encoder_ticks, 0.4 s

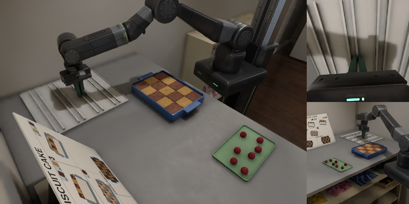R joints 5 76 27 0 77 -108, 797 -134 869, 0 0 -100, 98 21 0, 6. Torso joints 487. Base. Camera 885 628 1419, -40 -66 -64, -87 49 4
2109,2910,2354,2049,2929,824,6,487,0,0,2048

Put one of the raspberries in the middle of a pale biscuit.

2109,2911,2353,2049,2930,827,21,487,0,0,2048
